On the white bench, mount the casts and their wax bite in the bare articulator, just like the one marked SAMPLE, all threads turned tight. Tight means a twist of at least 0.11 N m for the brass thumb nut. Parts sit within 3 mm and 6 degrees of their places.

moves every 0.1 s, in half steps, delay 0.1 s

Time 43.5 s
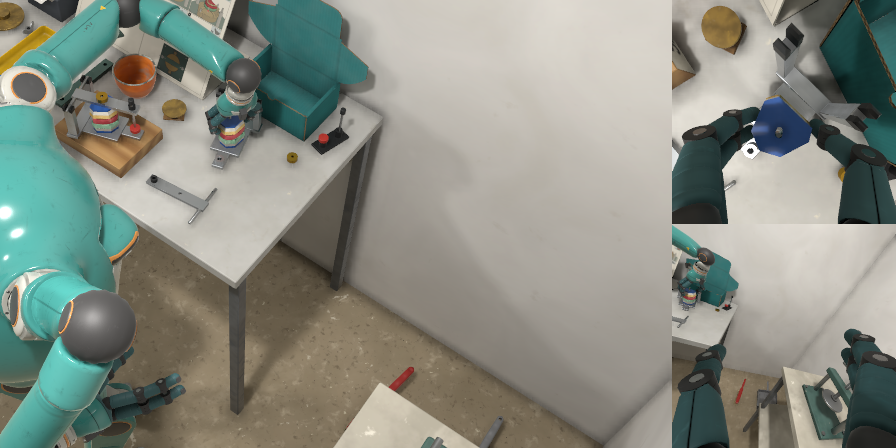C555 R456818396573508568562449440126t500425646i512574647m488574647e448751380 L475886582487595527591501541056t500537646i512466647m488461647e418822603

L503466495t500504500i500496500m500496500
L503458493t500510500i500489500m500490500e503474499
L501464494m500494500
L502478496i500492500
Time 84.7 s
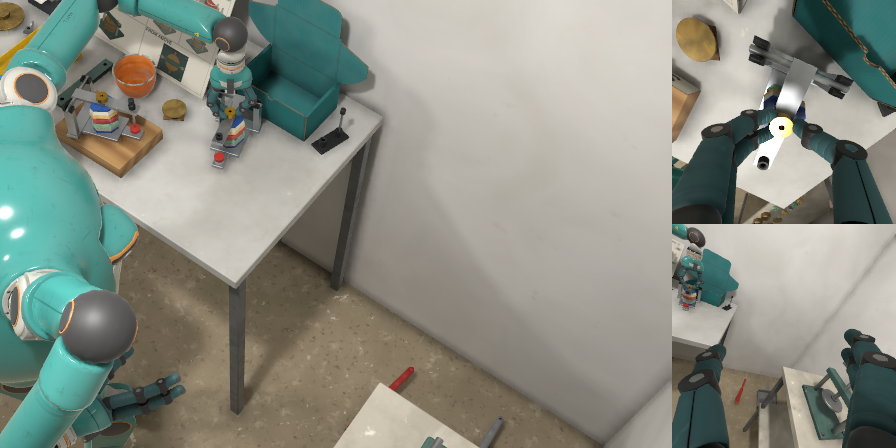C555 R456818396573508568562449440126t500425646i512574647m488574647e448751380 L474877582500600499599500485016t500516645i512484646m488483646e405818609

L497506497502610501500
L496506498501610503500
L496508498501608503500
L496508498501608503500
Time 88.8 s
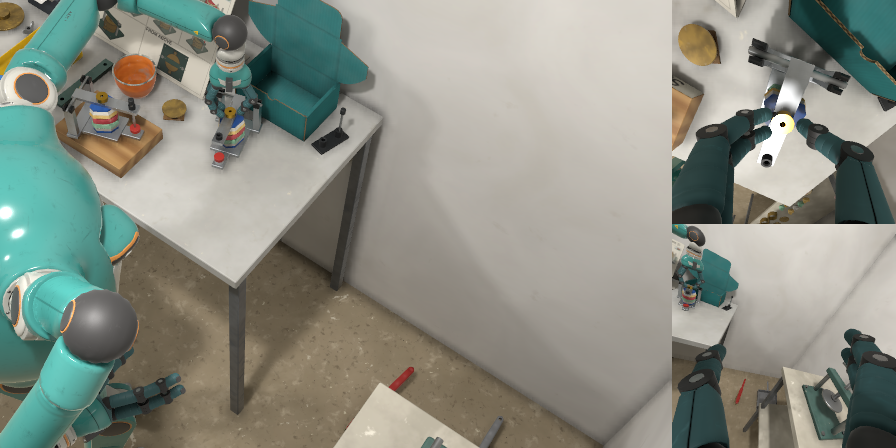C555 R456818396573508568561449440126t500425646i512574647m488574647e448751380 L474875582500600499598500521026t500523645i512479646m488479646e404816609

L499500502500382500500
L499500502500382500500
L497502501498384499500
L499500502498384499500
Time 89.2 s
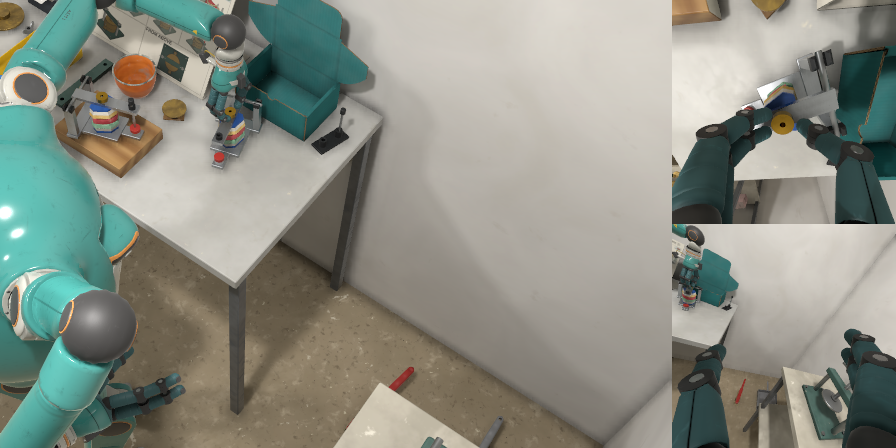C555 R456818396573508568562449440126t500425646i512574647m488574647e448751380 L474875583501600499547500588027t500523645i512479646m488479646e403815609

L497500501500384500500
L498500499500382500500
L498500499500382500500e500492500
L498500499498392499500
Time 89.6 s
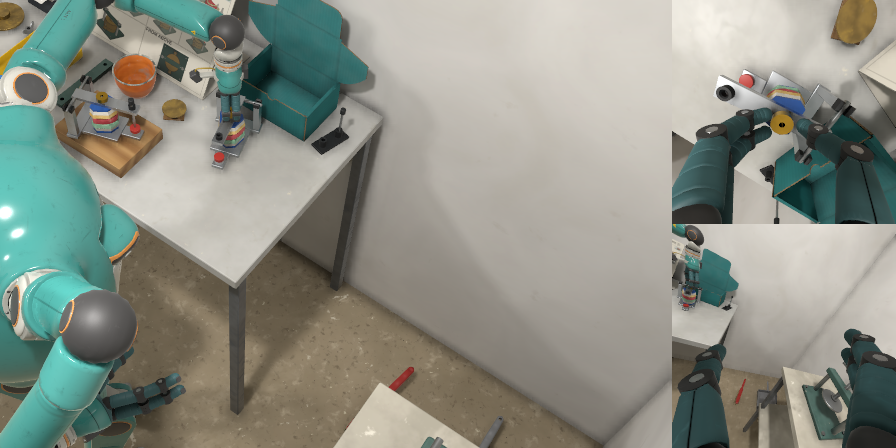C555 R456818396573508568562449440126t500425646i512574647m488574647e448751380 L473875583501600500463500593027t500523645i512479646m488479646e403815609

L500500500498432499500
L500500500500474500500
hold
hold
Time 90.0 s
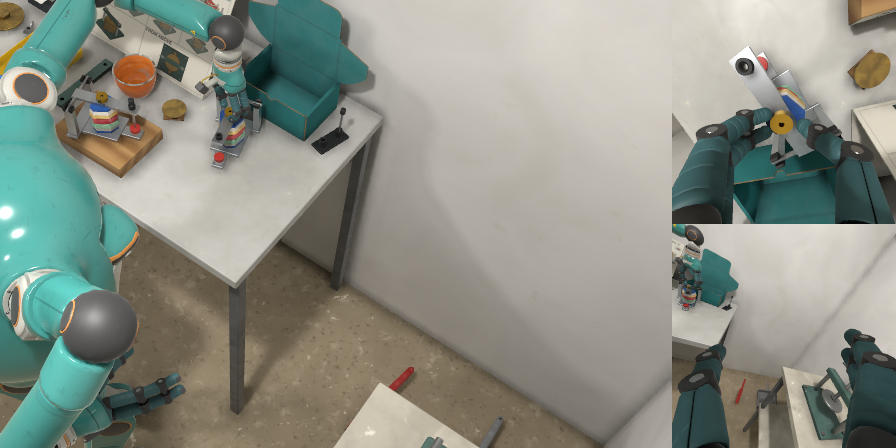C555 R456818396573508568561449440126t500425646i512574647m488574647e448751380 L473875583501600501437500578027t500523645i512479646m488479646e403815609

Lt500497500i500503500m500504500
Lt500496500i500504500m500505500
Lt500496500
Lt500496500i500504500m500499500
Lt500496500i500504500m500499500
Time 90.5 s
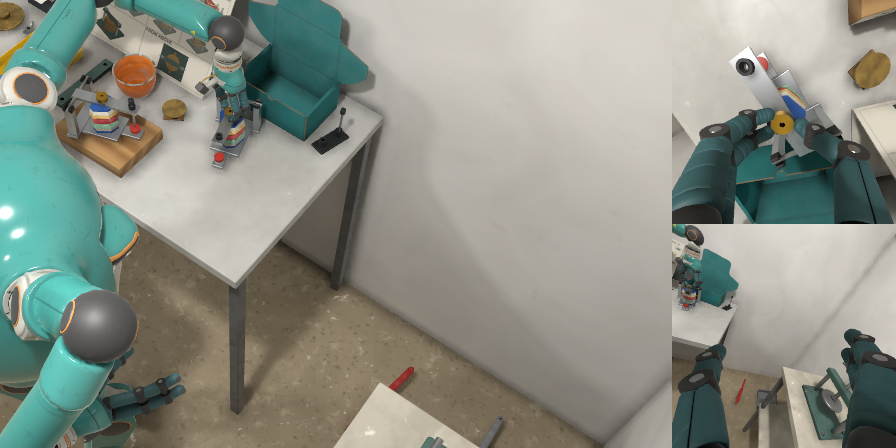C555 R456818396573508568561449440126t500425646i512574647m488574647e448751380 L473875583501600501437500578019t500518646i512482647m488481647e403815609

Lt500499500i500501500m500502500
Lt500493497i500506498m500508498
Lt500486494i500511496m500513496
L500502500500502500500t500488495i500510496m500510496
L500504500500510500500t500487495i500511496m500511496
L500506500500526500500
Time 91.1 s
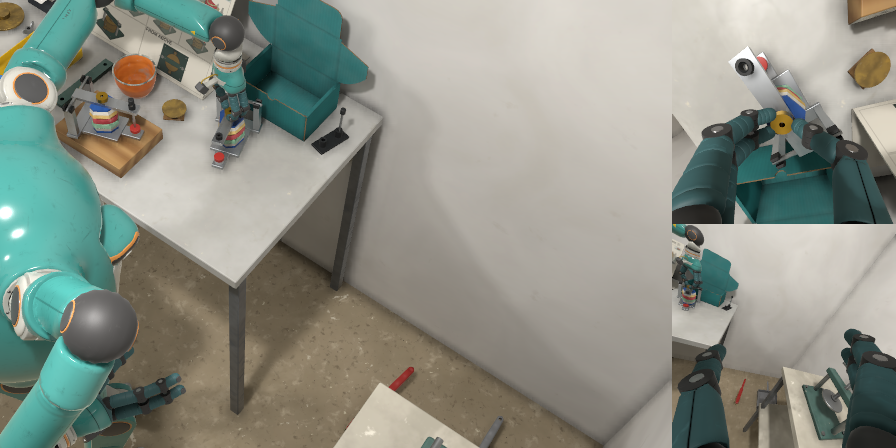C555 R456818396573508568561449440126t500425646i512574647m488574647e448751380 L473876583501600500440500580016t500517645i512484646m488483646e403815609

L502506501500564500500t500486494m500511496
L502506501500600500500t500484493i500512495m500512495
L502504501502616501500t500482492i500514495m500514495
L503504499502618501500t500481491i500515494
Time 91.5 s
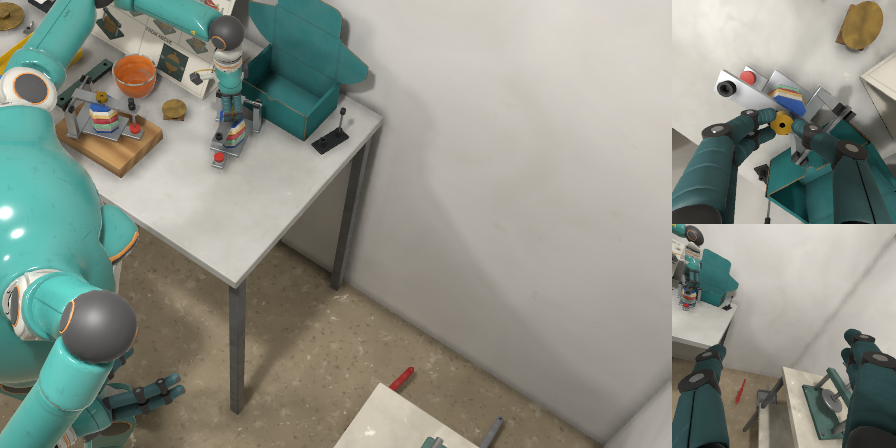C555 R456818396573508568562449440126t500425646i512574647m488574647e448751380 L474876583502600500498500600016t500517645i512484646m488484646e403815609

L503504499501620503500
L503504499501620503500m500514495
L502504496500620500500e503498499
L502504496500620500500
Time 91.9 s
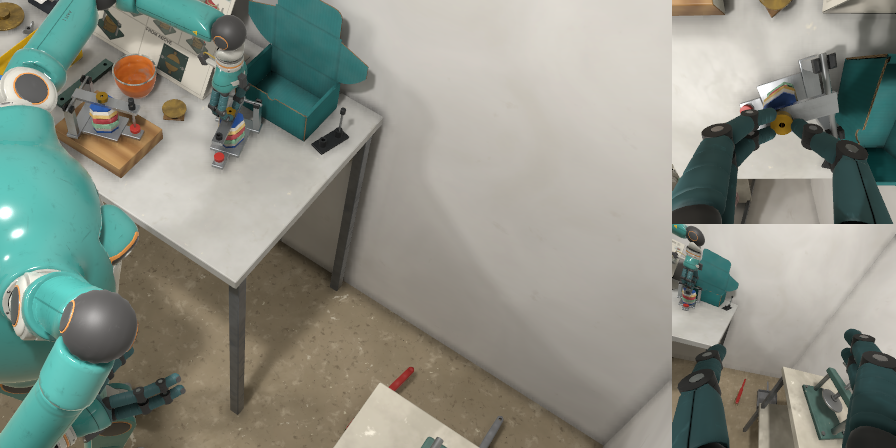C555 R456818396573508568562449440126t500425646i512574647m488574647e448751380 L474876582501600499576500565015t500516644i512484646m488484646e404816609

L502504496502620501500
L499506497502620501500
L499504497502620501500
L499504497501620503500
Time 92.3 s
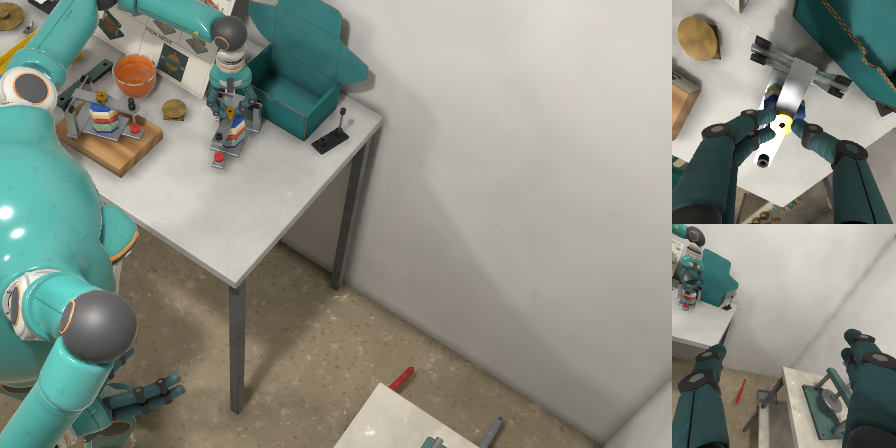C555 R456818396573508568562449440126t500425646i512574647m488574647e448751380 L474876582500600499599500483015t500516644i512484646m488484646e405816609

L497506497501620503500
L497504497499620502500
L497504497499620502500
L496504498500620500500e497496501
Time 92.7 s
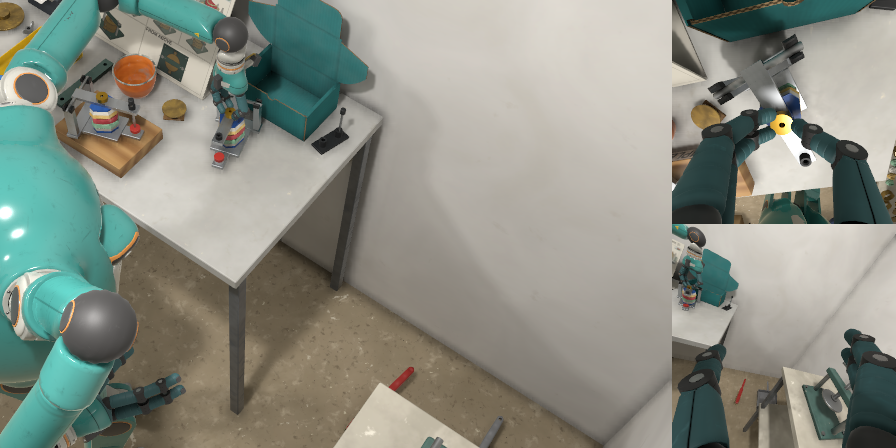C555 R456818396573508568562449440126t500425646i512574647m488574647e448751380 L474876582499600500550500413015t500516644i512484646m488484646e405817609

L496504498500620500500
L496504498502620501500
L496504500501620503500
L496504500501620503500
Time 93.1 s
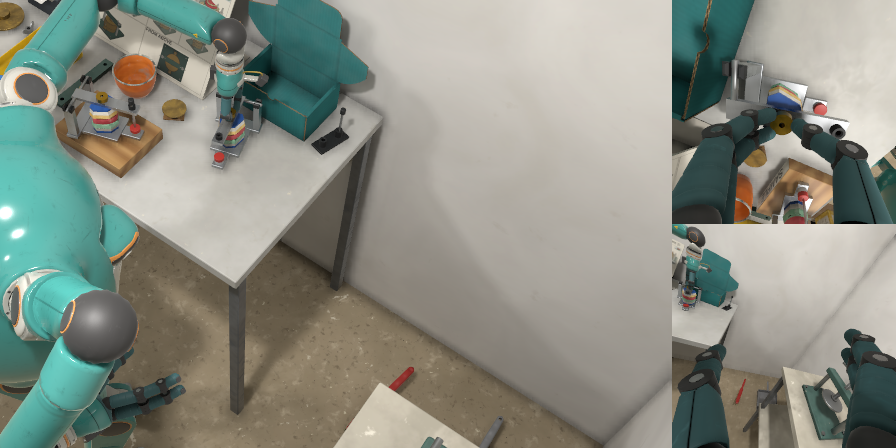C555 R456818396573508568561449440126t500425646i512574647m488574647e448751380 L473876582499600501465501406015t500516644i512484646m488484646e405817609

L497504501499620502500
L497504501499620502500
L497504503500620500500
L498504504502614501500
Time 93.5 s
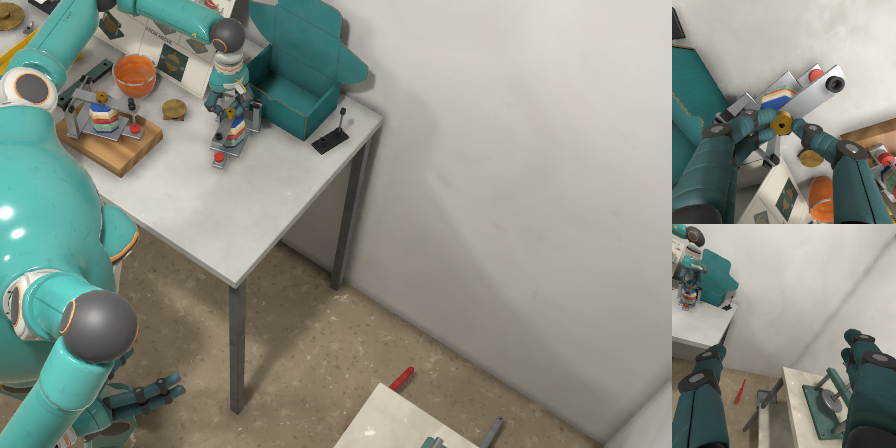C555 R456818396573508568562449440126t500425646i512574647m488574647e448751380 L473876582500600501405501467015t500516644i512484646m488484646e404817609

L499504502502584501500e498496499
L499504502501550503500
L499504502499524502500
hold
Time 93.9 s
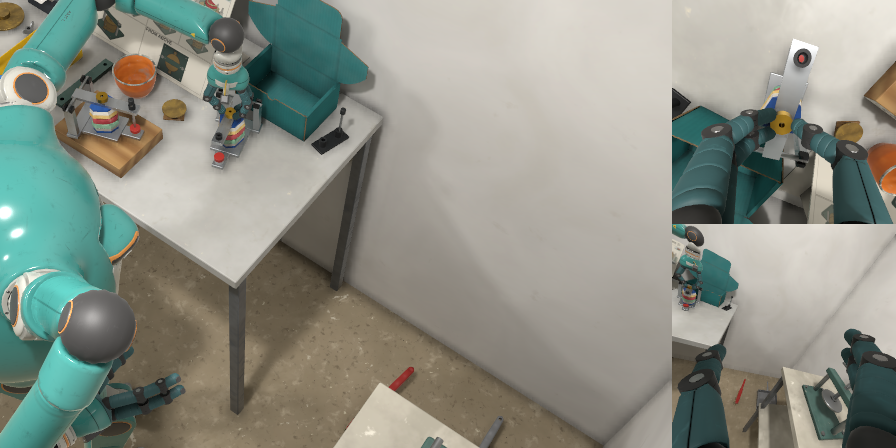C555 R456818396573508568561449440126t500425646i512574647m488574647e448751380 L473876582500600501401500510015t500516644i512484646m488484646e404817609

hold
L498502499500498500500t500486494i500512496m500511496
L498500499500496500500t500495499i500504499m500504499
L500500500500494500500t500501500i500499500m500499500
